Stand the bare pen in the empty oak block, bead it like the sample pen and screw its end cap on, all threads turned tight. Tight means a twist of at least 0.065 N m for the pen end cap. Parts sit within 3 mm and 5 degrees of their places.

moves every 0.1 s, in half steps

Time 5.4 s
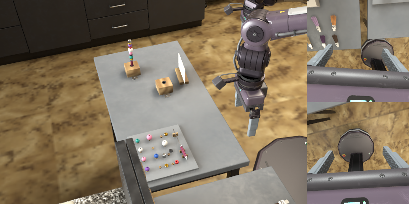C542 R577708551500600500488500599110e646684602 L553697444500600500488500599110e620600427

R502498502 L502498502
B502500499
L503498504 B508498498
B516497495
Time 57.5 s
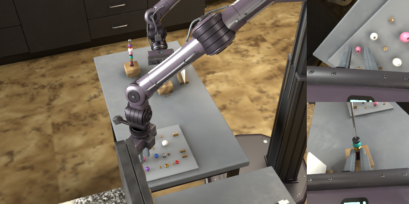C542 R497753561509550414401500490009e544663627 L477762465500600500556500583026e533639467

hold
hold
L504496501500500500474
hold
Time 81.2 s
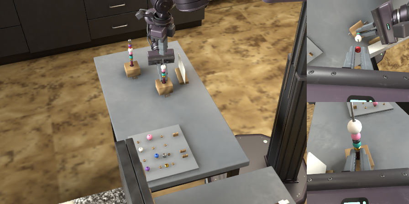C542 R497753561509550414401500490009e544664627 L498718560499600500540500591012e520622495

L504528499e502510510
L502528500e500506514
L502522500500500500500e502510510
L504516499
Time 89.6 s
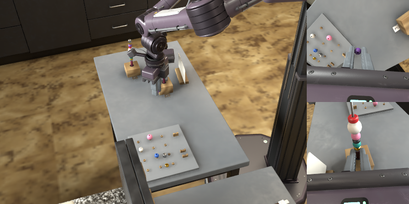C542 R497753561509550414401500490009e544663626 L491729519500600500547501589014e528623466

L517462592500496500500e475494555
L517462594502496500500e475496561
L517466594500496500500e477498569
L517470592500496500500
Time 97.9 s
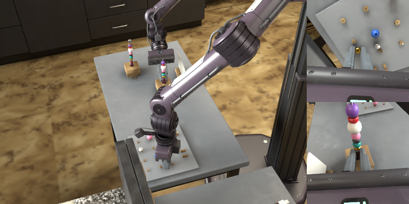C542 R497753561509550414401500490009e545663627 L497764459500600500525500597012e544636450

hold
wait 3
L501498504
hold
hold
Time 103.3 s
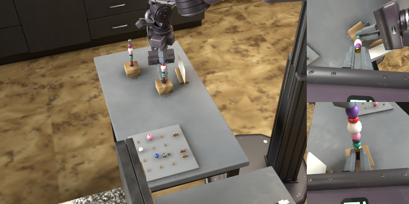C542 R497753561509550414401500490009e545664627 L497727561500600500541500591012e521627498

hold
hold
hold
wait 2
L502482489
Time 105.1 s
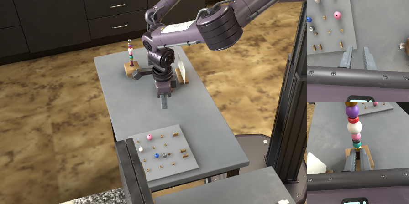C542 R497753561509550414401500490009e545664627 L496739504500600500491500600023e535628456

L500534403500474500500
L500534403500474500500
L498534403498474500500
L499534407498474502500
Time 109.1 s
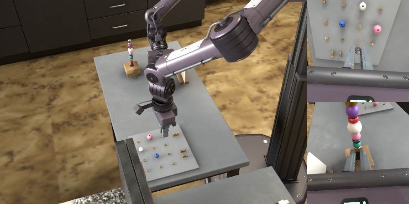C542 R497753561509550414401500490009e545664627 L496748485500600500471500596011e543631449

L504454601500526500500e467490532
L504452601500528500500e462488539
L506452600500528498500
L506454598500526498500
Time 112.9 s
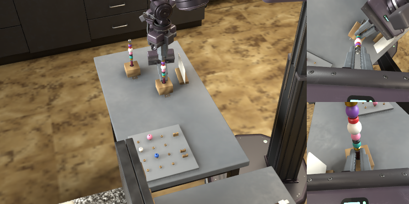C542 R497753561509550414401500490009e545664627 L497725561500600500576500565011e520623498

L502500498498604500500
L502500498498604500500e495468521
L502500498500604500500
L502500500500606500500
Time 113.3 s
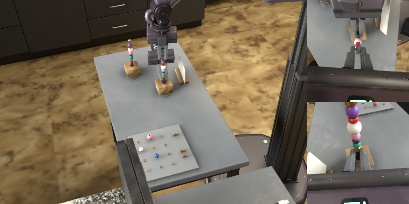C542 R497753561509550414401500490009e545664627 L497725561500600501600500490011e519616501

L502500500498606500500e499470529
L502500500498604500500
L502500500500604500500
L502500500500606500500
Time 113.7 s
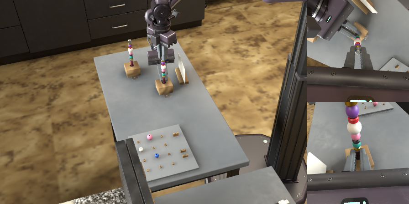C542 R497753561509550414401500490009e544664627 L497725561500600500561500421011e519609506

L502500500500606500500e502492514
L502500500500604500500e501502506
L500500500500604500500e501504506
L500500500498604500500e501508508
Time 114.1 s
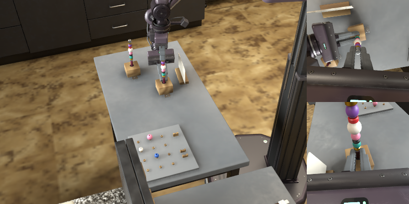C542 R497753561509549414400500490009e544663627 L497725561500600500485500401011e519607507

L500500502498604500500e501512506
L502500502500604500500e499508504
L502500502500606500500e501502508
L502500502500606502500e501500508
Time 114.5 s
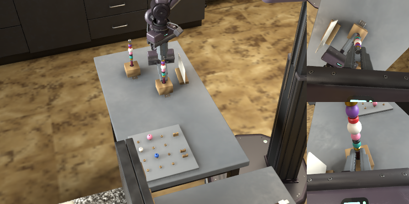C542 R497753561509549413400500490009e545664627 L497725561500600499418500443011e519607508

L502500502502604500500e498504502
L502500502502604500500e500508498
L502500502500606500500e500510502
L503500504500606500500e499502508
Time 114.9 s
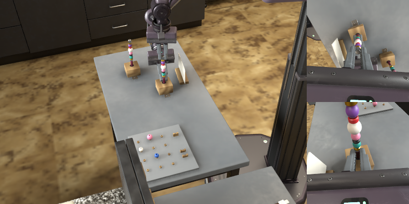C542 R497753561509549413400500490009e544663627 L497725562500600499402500521011e519608508

L503500504500604500500e499502508
L503500504502604500500e501500506
L502500502502598500500e501496508
L502500502500560500500
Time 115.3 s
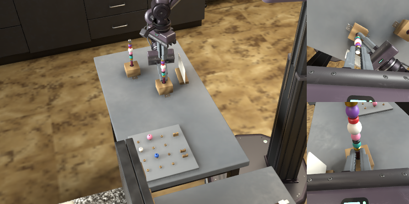C542 R497753561509549413400500490009e544664627 L497725562500600500441500581011e519606509

L502500502500520500500
L502500502
hold
L502498500500500500500
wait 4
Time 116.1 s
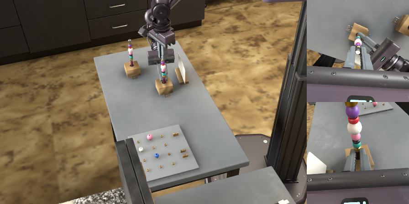C542 R497753561509549413401500490009e544663627 L497725562500600499445501583011e519605510

hold
L504498497
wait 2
L502498500
L502498500500500500510
L502498500500500500508
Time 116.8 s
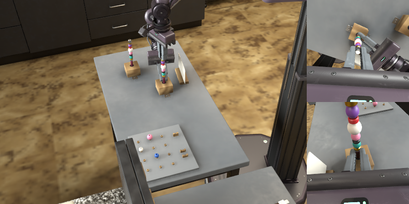C542 R497753561509549413401500490009e544663627 L497725562500600499445500583011e519605510

hold
hold
L504500497502480500500
L504500499502440500500
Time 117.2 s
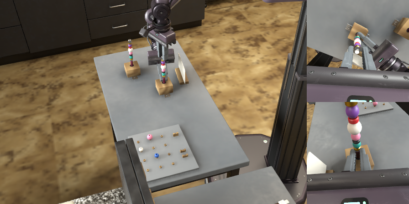C542 R497753561509550414401500490009e545664627 L497725562500600500434500576019e519606509

L502500500500410500500
L502500498500400500500
L504500497500400500500
L504500497500400500500
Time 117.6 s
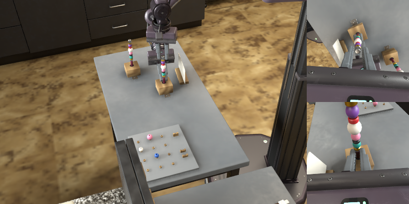C542 R497753561509550414401500490009e545663627 L497725562500600500400500510019e519613505

L502498498500400500500
L502498498500400502500
L502498498500400502500
L504500499500400500500
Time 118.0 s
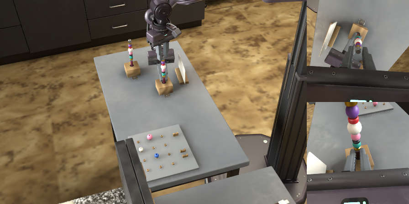C542 R497753561509550414401500490009e545663627 L497725562500600500422500437019e519620501

L504500499500400500500
L502498500500400500500
L502498498500400500500
L504498497500400500500
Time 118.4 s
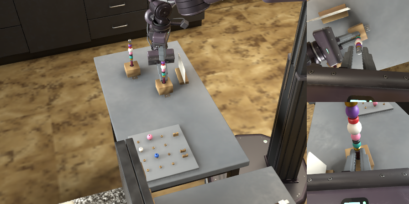C542 R497753561509550414401500490009e545663627 L497725562500600500489500401019e521627498

L502498498500400500500
L502500498500400500500e504514501
L504500499500400502500e501502504
L502498502500402502500e499496504
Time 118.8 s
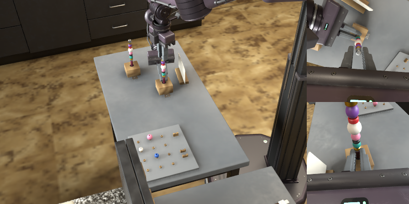C542 R497753561509550414401500490009e544663627 L497725562500600500561500421019e522631497

L502498500500400500500e501502504
L502498498500400500500e499498506
L504498497500400500500
L504496499502400500500e500500500
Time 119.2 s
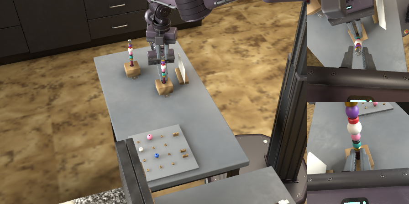C542 R497753561509550414401500490009e544663627 L497725562500600500599500486019e522631497

L504498497500400500500e499496504
L502498498500400500500e499498506
L502500500500400500500e501502504
L502498498500400500500e501502504
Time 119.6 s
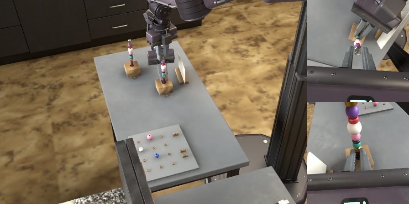C542 R497753561509550414401500490009e545664627 L497725562500600500580500559019e522631498

L504498499500420500500
L502498498500460500500
hold
hold
L504500499500500500481
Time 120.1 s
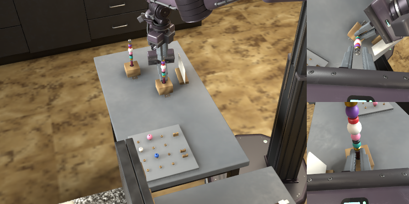C542 R497753561509550414401500490009e544663627 L497725562500600500561500579019e522632497

hold
hold
hold
hold
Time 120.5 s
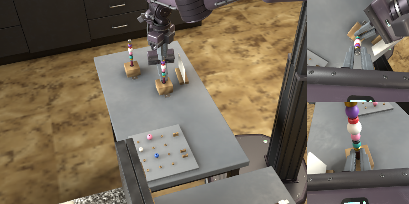C542 R497753561509550414401500490009e544663627 L497725562500600499561500579012e522632498

hold
L502498500502522502500
L502498500502564500500
L504498497500594500500e490470512
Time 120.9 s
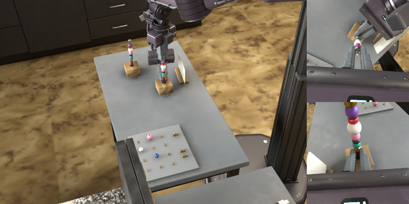C542 R497753561509550414401500490009e544663627 L497725562500600500578500563012e522631497

L504498499500604500500
L502498500500606500500
L502498498500606500500
L502498498500606500500
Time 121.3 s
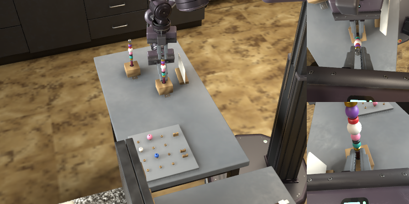C542 R497753561509550414401501490009e544664627 L497725562500600500599500487012e520624499

L502498498500606502500e493466519
L502498498500606502500
L502498498500606500500
L502498500498606500500
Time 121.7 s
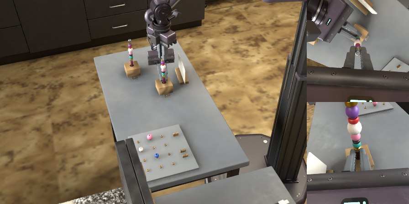C542 R497753561509550414401501490009e544663627 L497725562500600500558500419012e519616502

L500498500500606502500
L500498498500606502500e498464527
L502498500500606502500
L502498500500606502500e501478520
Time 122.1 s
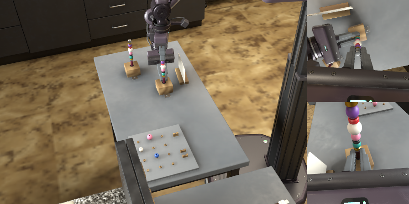C542 R497753561509549413401501490009e544663627 L497725562500600500480500402012e519609507

L500498500500606500500e502498510
L500498500500606500500e503504506
L500498500500606500500e501502508
L502498500500608502500e501502504
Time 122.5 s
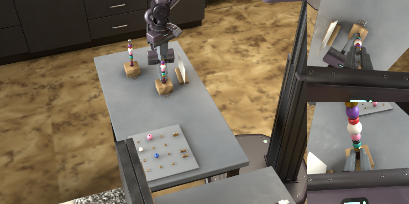C542 R497753561509549413401500490009e544663627 L497725562501600500415500448012e519607508

L502498500500606502500e500506500
L502500500500606500500e498508502
L502500500500606500500e499502506
L502498500500606500500e501502504
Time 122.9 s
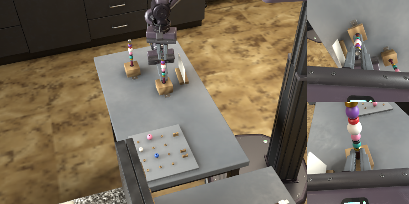C542 R497753561509549413401500490009e544663627 L497725562500600500404500527012e519607508

L502498502500606500500e501504506
L504498501500606500500
L504498499500606500500
L504498499500586500500
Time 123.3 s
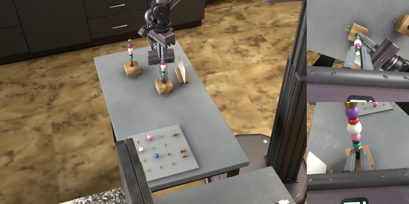C542 R497753561509549413401500490009e544663627 L497725562500600500454500589012e519604511

L504498499500542500500
hold
hold
L504498497500500498510
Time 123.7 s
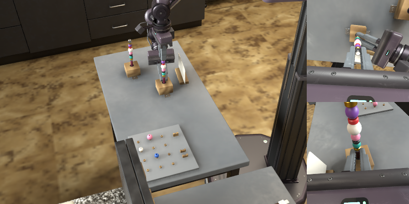C542 R497753561509549413401500490009e545664627 L497725562499600500471500596012e520602513

L504498497500500498507
hold
hold
L502498498500494500500
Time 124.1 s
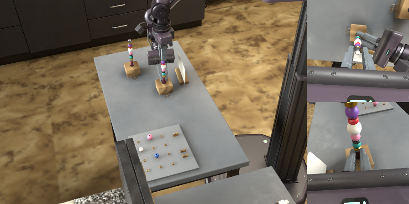C542 R497753561509550414401500490009e544663627 L497725562500600500472500596019e520602513

L500498498500458502500
L502500498500418502500
L502500498500400500500
L501498496502396500500
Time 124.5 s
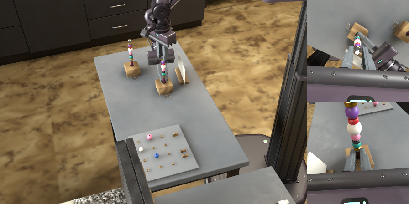C542 R497753561509550414401500490009e544663627 L497725562500600500427500569019e519607509

L504498497502396500500
L504498497500396500500
L502498498500396500500
L502500498500396500500
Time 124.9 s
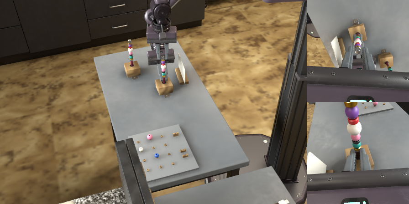C542 R497753561509550414401500490009e544663627 L497725562500600500400500495019e519615503

L504500499500396500500
L504498497500396500500
L502498498500396500500
L502500498500396500500
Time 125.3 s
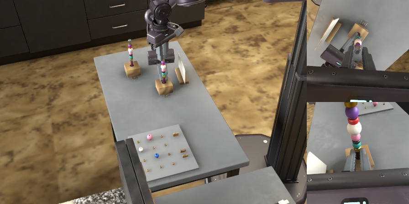C542 R497753561509550414401500490009e544663627 L497725562500600500435500424019e520622500

L504500499500394500500
L504498499500394500500
L502498498500396500500
L502498498498396500500
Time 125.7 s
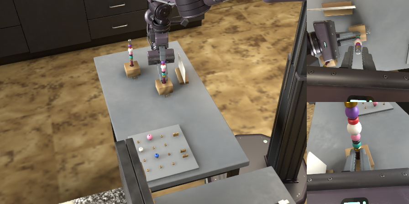C542 R497753561509550414401500490009e544663627 L497725562500600500510500401019e521629497

L502498500498396500500e503508506
L504500499500396502500e500500502
L502498500500396502500e500500502
L504498499500396500500e501500504
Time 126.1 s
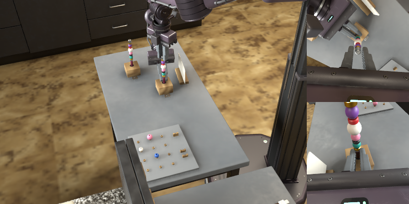C542 R497753561509550414401500490009e544663627 L497725562500600500579500439019e522631497

L502498500500396500500e499496506
L502498498502396500500e499500504
L502498498502396500500e502504498
L504500497500394500500e501500504
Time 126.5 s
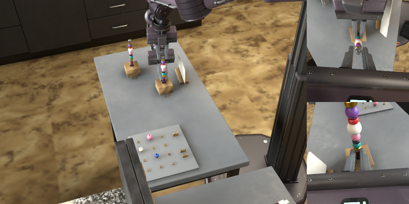C542 R497753561509550414401500490009e544663627 L497725562500600500599500514019e522631497

L504498499500394500500e501502504
L502498500500400500500e499498506
L504498497500436500500
hold
